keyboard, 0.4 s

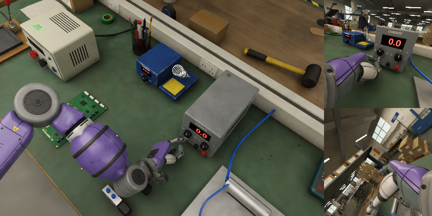R -21 348 -61, 45 2 89, 89 -5 -45, 96, tips 15 -12 123, 21 106 124, 4 106 125, -13 107 122. L 91 753 305, 68 73 5, -3 9 -100, 0, tips 33 -78 94, 28 -108 122, 5 -40 64, -10 -38 59. Camera 770, 3 83 55, 100 -4 0

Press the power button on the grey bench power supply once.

L> a28 r8 s34
